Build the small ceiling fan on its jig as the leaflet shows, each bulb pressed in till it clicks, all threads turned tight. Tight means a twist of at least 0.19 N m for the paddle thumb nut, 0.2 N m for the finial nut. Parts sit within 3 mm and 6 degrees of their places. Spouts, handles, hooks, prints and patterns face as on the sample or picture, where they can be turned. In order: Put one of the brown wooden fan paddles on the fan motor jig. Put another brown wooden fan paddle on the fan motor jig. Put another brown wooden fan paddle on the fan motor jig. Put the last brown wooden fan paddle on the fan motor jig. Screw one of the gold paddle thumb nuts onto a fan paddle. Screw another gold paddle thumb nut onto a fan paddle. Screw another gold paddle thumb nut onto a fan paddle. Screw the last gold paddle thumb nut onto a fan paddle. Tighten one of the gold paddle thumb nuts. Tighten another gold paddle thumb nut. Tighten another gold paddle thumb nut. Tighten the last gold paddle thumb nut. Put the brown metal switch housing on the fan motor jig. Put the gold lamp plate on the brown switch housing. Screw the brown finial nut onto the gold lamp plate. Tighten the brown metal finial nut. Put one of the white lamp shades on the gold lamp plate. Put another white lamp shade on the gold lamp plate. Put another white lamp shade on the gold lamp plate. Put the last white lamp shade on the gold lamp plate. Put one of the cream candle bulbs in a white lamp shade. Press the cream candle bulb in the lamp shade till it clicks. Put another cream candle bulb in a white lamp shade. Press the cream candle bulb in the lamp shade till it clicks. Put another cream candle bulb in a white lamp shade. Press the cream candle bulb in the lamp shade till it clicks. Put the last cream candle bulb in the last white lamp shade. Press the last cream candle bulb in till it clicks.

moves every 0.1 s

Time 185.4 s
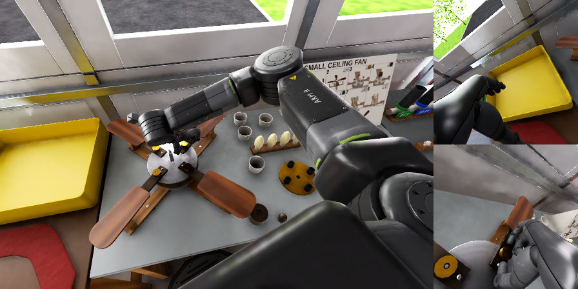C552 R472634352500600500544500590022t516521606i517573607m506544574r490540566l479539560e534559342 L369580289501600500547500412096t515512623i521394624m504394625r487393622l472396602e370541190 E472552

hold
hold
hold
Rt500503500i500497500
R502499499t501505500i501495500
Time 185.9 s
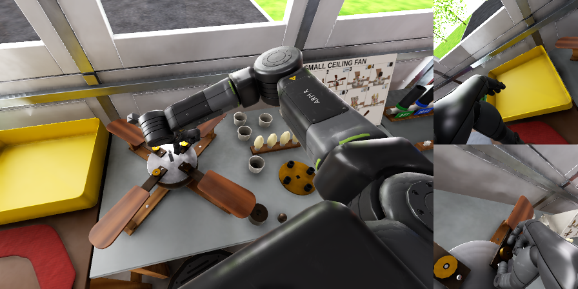C552 R472634352500600500544500590021t516522606i517572607m506544574r490540566l479539560e534559342 L369580289500600500547500412096t515512623i521394624m504394625r487393622l472396602e370541190 E472552

hold
Ri501495500
Ri500495500
R501499500500501500500t500501500i500495500
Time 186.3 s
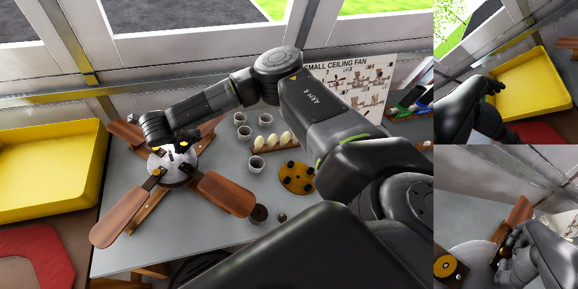C552 R472634352500600500544500590013t517526606i518566608m506544574r490540566l479539560e534559342 L369580289500600500547500412096t515512623i521394624m504394625r487393622l472396602e370541190 E472552

Rt500502500i500498500
R501499500500501500500t500504500i500501500
R501499499500505500500t500503500
R501498499500510500500t501508497i502490496m500500499r500500499l500500499
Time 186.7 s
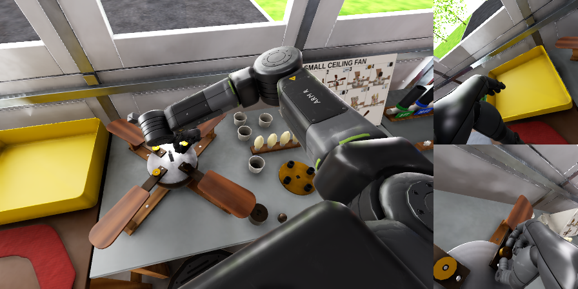C552 R472634352500600500546500589011t517528607i517566608m506544574r490540566l479539560e534560342 L369580289500600500547500412096t515512623i521394624m504394625r487393622l472396602e370541190 E472552

R502498499500519500500t502516492i504482491m500500497r500500497l501500497
R502499500500526500500t502513494i503485493e484504496
R501499500501530501500t502515493i500485492m500500497r500500497l501501497e480497496
R500499500501530500500t504517491i498484490m500500497r500500497l501501497e476490495
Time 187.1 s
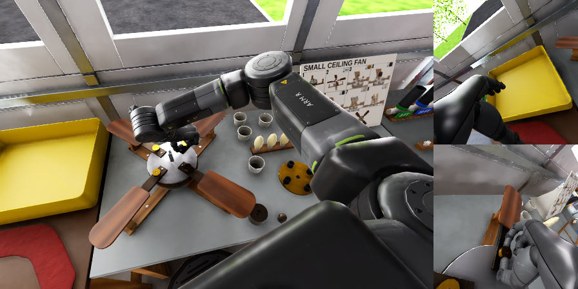C552 R472634352500600500571500570009t516529606i520563608m506544571r490540563l479539557e528561340 L369580289500600500547500412096t515512623i521394624m504394625r487393622l472396602e369541190 E472552

R501499499500531500500t505519490i502483489m500500497r500500497e477488495
R501499499500531500500t504521489i504481488m500500497r500500497l500500498
R502499499500531500500m500500497r500500497l500500498
R502499499500531500500t504522487i505478486m500500497l500500498e488506495
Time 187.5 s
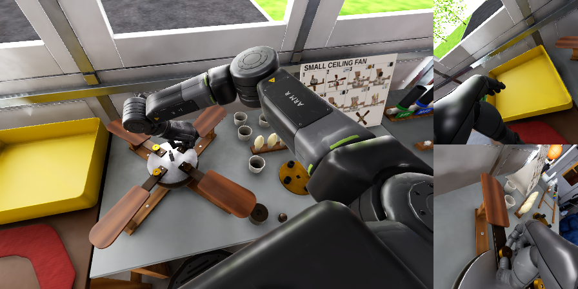C552 R472634352500600500594500535009t516530607i519563608m507544567r490540559l479540554e521559338 L369580289500600500547500412096t515512623i521394624m504394625r487393622l472396602e370541190 E472552

R501499500500531500500i504478485m500500497r500501497l500501498e487500495
R501499500500530500500t504524485i504477484m500500497
R501499499501530500500m500501498
R502499499501531500500r499501499l500501499
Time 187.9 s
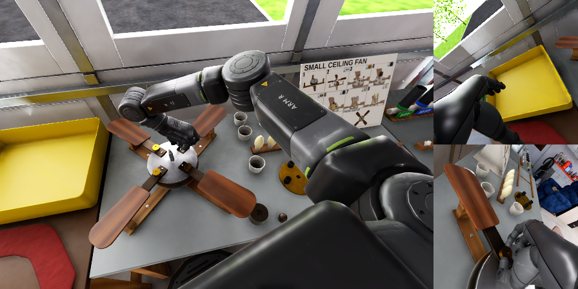C552 R472634352500600500600500494009t516530607i518563608m507544563r490541557l479541552e517560337 L370580289500600500547500412096t515512623i521394624m504394625r487393622l472396602e370541190 E472552

R502499499500531500500t505524485
R502499499500531500500
R502499499500531500500r500502499
R502499499500531500500
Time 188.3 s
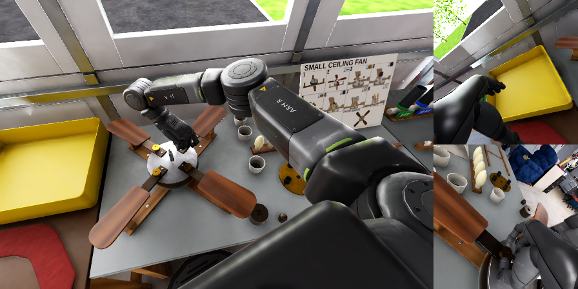C552 R472634351500600500589500454009t516530607i519563608m507545563r490542556l478542551e516563336 L370580289500600500547500412096t515512623i521394624m504394625r487393622l472396602e370541190 E472552

R501499499500531500500
R501499499500530500500
R501499499500530501500
R501499499500531501500
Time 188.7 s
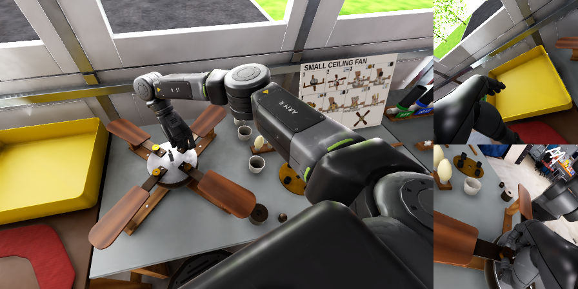C552 R472634351500600500563500422009t514530607i519563608m507545563r490543556l478542551e518566336 L369580289500600500547500412096t515512623i521394624m504394625r487393622l472396602e370541189 E472552

R501499499500531501500
R500499498500530500500e517500504
R500499498501524500500
R500499499501517500500t510524485
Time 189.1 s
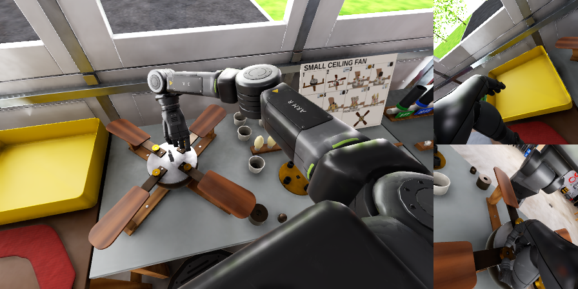C552 R472634351501600500529500404009t513530607i519563608m507545563r490543556l478542551e524567338 L369580289500600500547500412096t515512623i521394624m504394625r487393622l472396602e370541189 E472552

R500499499500512501500
R500499499500511501500
R501499499500510501500
R501499499501510500500
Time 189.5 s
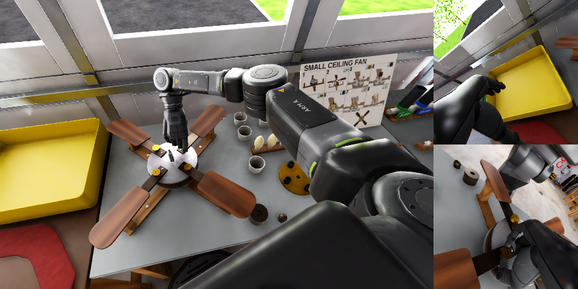C552 R472634352500600500514500401009t516530607i519563608m507545563r490543556l478542551e528567339 L369580289500600500547500412096t515512623i521394624m504394625r487393622l472396602e370541189 E472552

R502499499500510500500
R501499499500511500500
R501499499500511501500
R501499499500510501500
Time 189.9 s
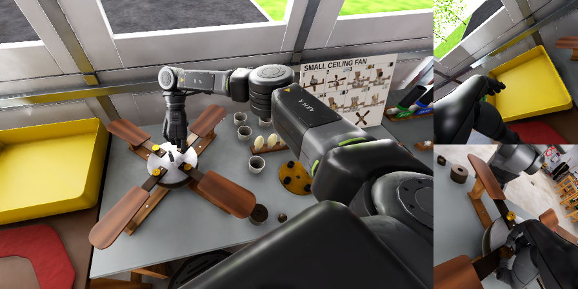C552 R472634352500600500500500400009t516530607i519563608m507545563r490543556l478542551e531567340 L369580289500600500547500412096t515512623i521394624m504394625r487393622l472396602e370541189 E472552

R501499499500510500500
R501499499500512500500
R501499499500519500500
R501499499500525500500e526506502
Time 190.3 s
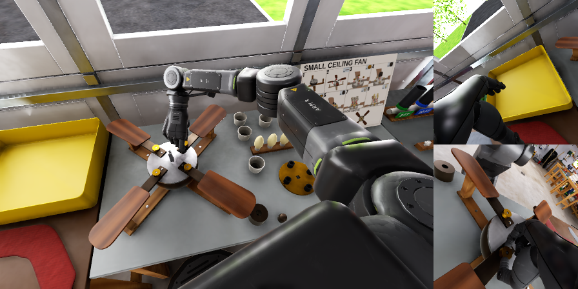C552 R472634352500600500483500401009t515530607i519563608m507545563r490543556l478542551e536568340 L369580289500600500547500412096t515512623i521394624m504394625r487393622l472396602e370541189 E472552

R501499499500523500500
R501499499501516501500
R500499499501512501500
R500499499500511500500
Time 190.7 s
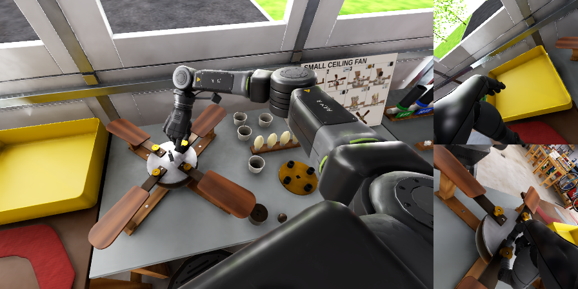C552 R471634352500600500460500408009t514530607i519563608m507545563r490543556l478542551e544569341 L369580289500600500547500412096t515512623i521394624m504394625r487393622l472396602e369541189 E472552

R501499499500500500500t510525484i504477484
hold
hold
hold
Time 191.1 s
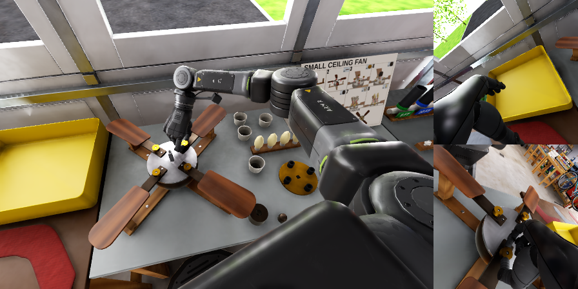C552 R472634352500600500460500408009t515530607i518563608m507545563r490543556l478542551e544569341 L369580289500600500547500412096t515512623i521394624m504394625r487393622l472396602e369541190 E472552

hold
hold
R500499499500504500500
R500499499500507500500
R501499499500510500500
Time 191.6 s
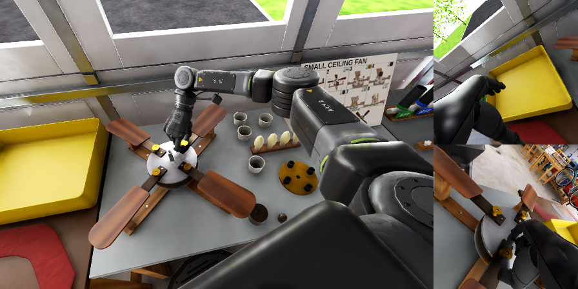C552 R472634352500600500456500410009t515530607i518563608m507545563r490543556l478542551e544569341 L369580289500600500547500412096t515512623i521394624m504394625r487393622l472396602e369541189 E472552

R501499499501509501500
R501499499501507501500
hold
R501499499500502500500
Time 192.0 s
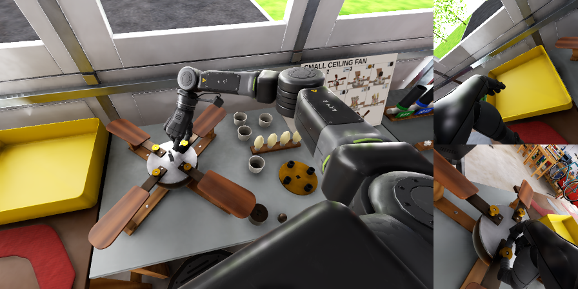C552 R472634352500600500450500414009t515530607i518563608m507545563r490543556l478542551e547569341 L369580289500600500547500412096t515512623i521394624m504394625r487393622l472396602e369541189 E472552

hold
Rt511525484i505478485
Rt507514493i502487493
Rt499500500i500499500
Rt500499500i501501500
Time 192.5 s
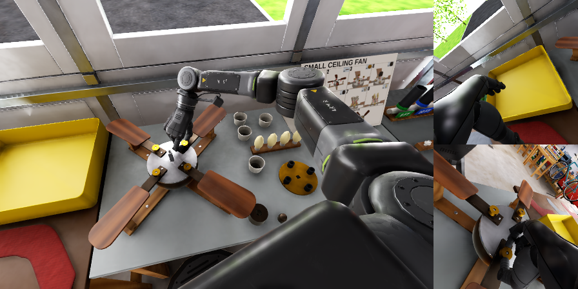C552 R472634352500600500450500414009t515530607i518563608m507545563r490543556l478542551e547569341 L369580289500600500547500412096t515512623i521394624m504394625r487393622l472396602e369541189 E472552

Rt500498500i500502500
R501499500t501498500i500503500
Rt500497500i499503500
Rt501492499i499508499m500499504r500498504l500499503
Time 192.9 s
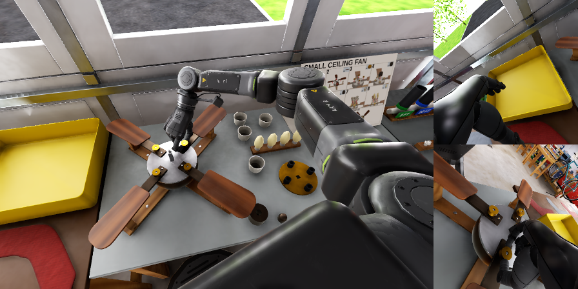C552 R471634352500600500449500414015t514526608i518567608m507545563r490543556l478542551e548569341 L369580289500600500547500412096t515512623i521394624m504394625r487393622l472396602e370541190 E472552

Rm500499507
Rt502496499i499505499m500498507r500498507l501498506
Ri499501500m500500506r500500504
Rt501501500m500500504r500500504l500500503
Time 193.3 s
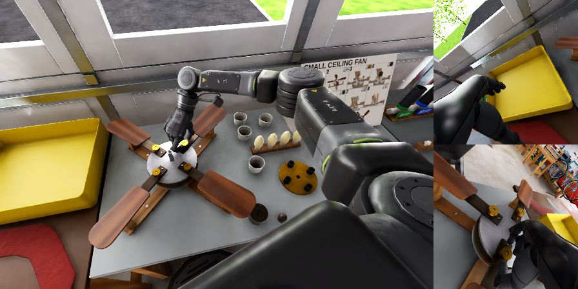C552 R471634352500600500449500414022t516521606i517573607m507543572r490541563l479539557e547569341 L369580289500600500547500412096t515512623i521394624m504394625r487393622l472396602e370541190 E472552

Rm500501503r500500502l500500502
Rr500500502l500500502
R501498499r500500502
R501493498500498500500
R502485496500494500500r500499501l500500501
